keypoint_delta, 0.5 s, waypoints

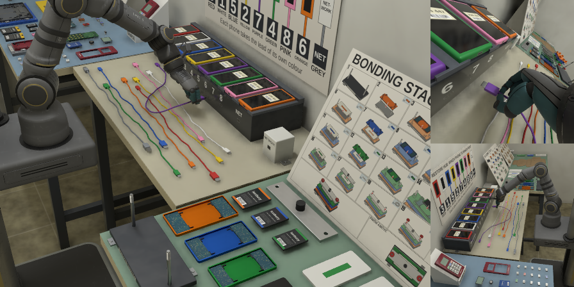R -50 766 1435, 18 97 16, 53 4 -85, 0, tips 15 32 90, 16 44 91, 5 37 56. Base. Camera 802, 1 54 84, 100 -2 0

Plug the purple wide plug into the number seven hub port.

R510505509502501501504501492t501509495i502492495m500501497 B500500500
